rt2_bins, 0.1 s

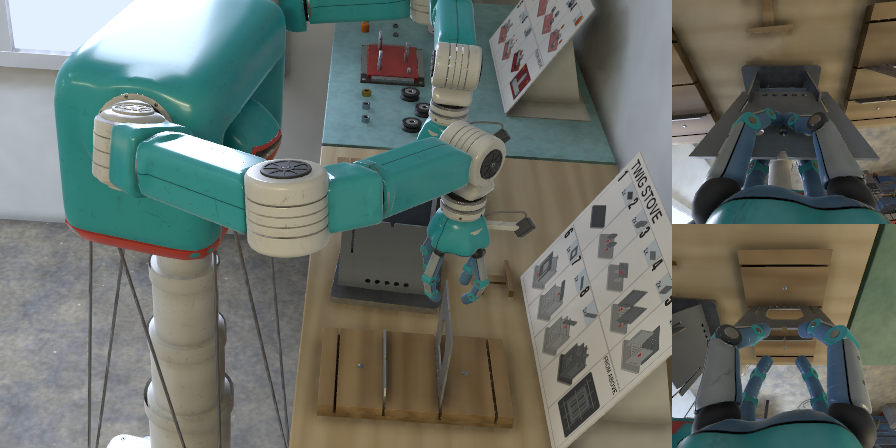R 485 -209 182, 0 1 -100, -55 -83 0, 45, tips 0 -29 123, 29 0 123, 0 29 123, -29 0 123. L 423 40 184, -3 -4 -100, 79 -62 0, 1, tips 0 8 122, 9 0 122, 0 -6 123, -6 0 123. Base. Camera 561 -1357 1021, -18 82 -55, 97 24 5

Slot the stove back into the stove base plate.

0 128 128 128 128 128 128 165 128 128 128 128 128 128 128 128 128 128 128 128 128 128 125 128 128 128 255 128 128 128 128 128 128 128 128 128 128 128 128 128 128 128
